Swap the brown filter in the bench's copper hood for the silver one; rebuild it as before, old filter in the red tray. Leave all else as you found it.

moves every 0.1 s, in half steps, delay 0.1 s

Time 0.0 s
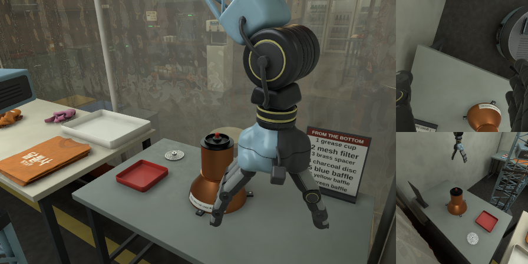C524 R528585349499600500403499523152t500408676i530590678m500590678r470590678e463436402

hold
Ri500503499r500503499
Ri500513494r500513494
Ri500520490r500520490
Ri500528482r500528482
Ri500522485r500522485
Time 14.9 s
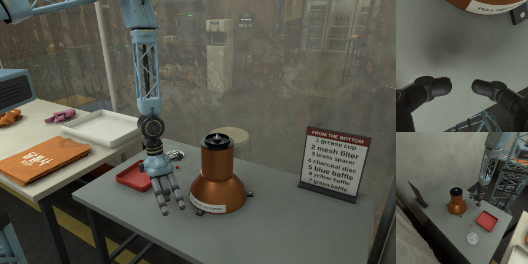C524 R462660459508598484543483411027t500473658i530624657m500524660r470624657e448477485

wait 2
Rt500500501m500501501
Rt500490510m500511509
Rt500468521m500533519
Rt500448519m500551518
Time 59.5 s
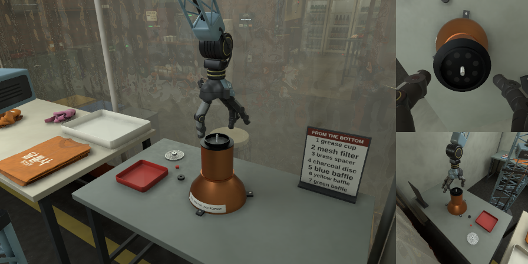C524 R513597474500600500586500551115t500430680i530608670m500568682r470607670e465440417

Rt500487498i500488506m500516497
Rt500491497
Rt500494498
R500500500t500497498i500498500m500499499r500498500
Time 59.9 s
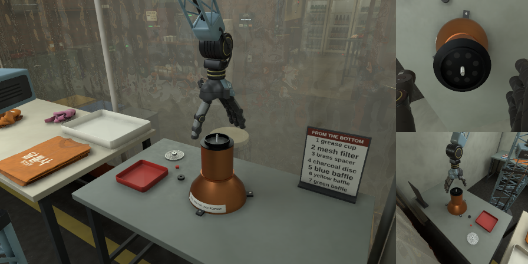C524 R513597474500600500586500551152t500411677i530591678m500590678r470591678e465440417

R500510500t500502499i500494500m500495500r500495500
R500524500t500507500i500492500m500492500r500492500
R498548499t500510500i500490500m500491500r500490500
R498570499t500510500i500490500m500490500r500490500
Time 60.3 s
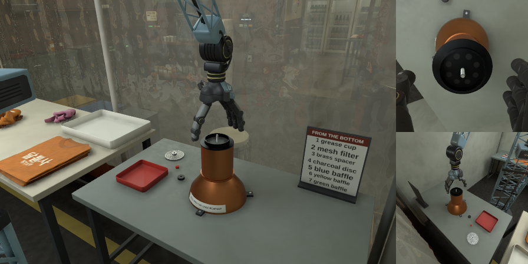C524 R513600474500600500586500551146t500413676i530584679m500583679r470584678e465441418

R499584502t500504501i500499500m500499500r500499500e527558521
R499584502t500496499i500501499m500501499r500501499e525560520
R500566500t500498499i500499499m500499499r500499499e518548516
R498542499t500502499i500496499m500496499r500496499e511530513
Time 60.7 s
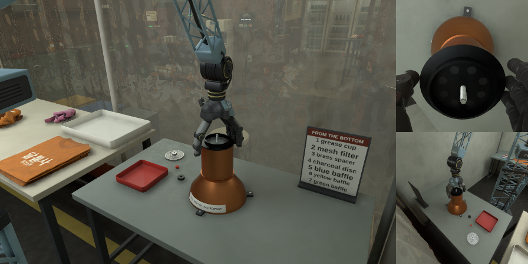C524 R513617474499600500586501551139t500417676i530579678m500579678r470579678e470452421

R498518499t500505500i500497500m500497500r500497500
Rt500511502i500495501m500495501r500495501
R500500500t500501500i500500501m500500501r500500501
Rt500502500i500499500m500499500r500499500
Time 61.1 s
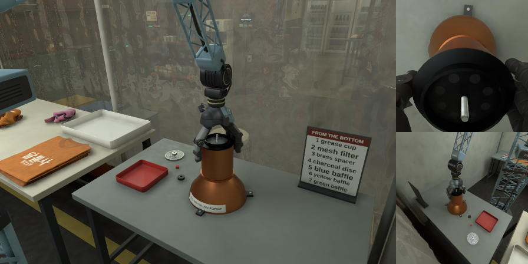C524 R513620474500600500586500551127t500423677i530574678m500574678r470574678e472456423

Rt500503499i500497500m500497500r500497500
Rt500507499i500492499m500493499r500492499
Rt500510500i500490500m500490500r500490500
Rt500509500i500489500m500501500r500489500
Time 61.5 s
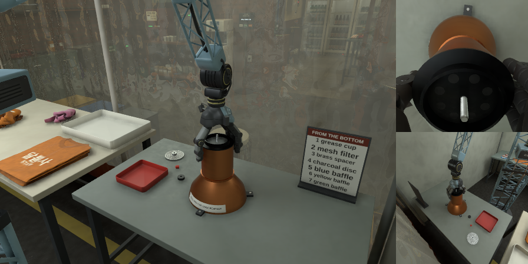C524 R513620474500600500586500551117t500429676i530568678m500570678r470568678e472456423

Rt500505500i500495500m500502500r500495500
Rt500495500i500495500r500495500
Rt500505501m500493500
Rt500517501i500490500m500487501r500491500
Rt500528501i500487501m500483502r500488501
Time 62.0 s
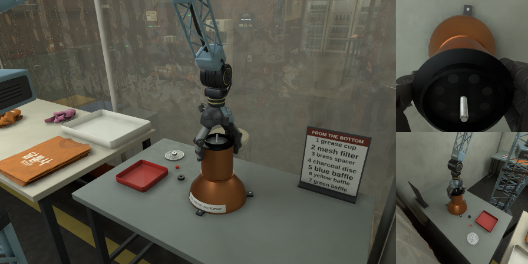C524 R513620474500600500586500551119t500428676i530563678m500570678r470562678e472456423

Rm500485502r500488501
Rt500528499i500484500m500482501r500484500
hold
hold
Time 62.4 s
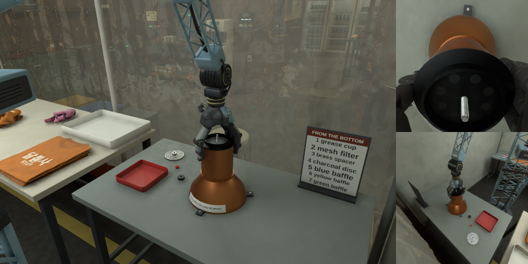C524 R513620474500600500586500551113t500432676i530562678m500569678r470561678e472455423

hold
R500488500
R500476500
R500456500
R498438499
R500410500
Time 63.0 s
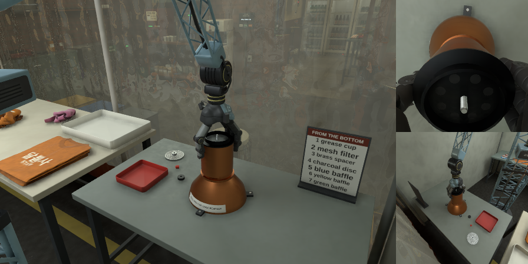C524 R513617474500600500586500551113t500432676i530562678m500568678r470561678e471453422

R500392500e469432470
R500380500e465428465
R499380497e462430465
R499388497e462436470
